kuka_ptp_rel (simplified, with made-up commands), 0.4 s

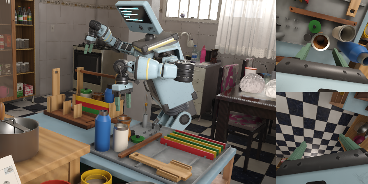R joints 115 60 -59 105 -94 114 -119, 491 -369 1136, 23 -8 -97, 33 94 0, 110. L joints 100 94 -75 116 88 -97 -26, 343 519 964, -9 10 -99, 74 68 0, 74. Torso joints 427. Base. Camera 593 1948 1397, -21 -95 -23, -98 20 7

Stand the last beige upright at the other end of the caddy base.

R: PTP_REL {A1 -0.29, A2 0.06, A3 -0.12, A4 0.06, A5 -0.09, A6 -0.21, A7 0.00}
L: PTP_REL {A1 4.21, A2 4.23, A3 -7.76, A4 -7.80, A5 -7.99, A6 -3.25, A7 -12.67}
SET_torso({t1 1.4})
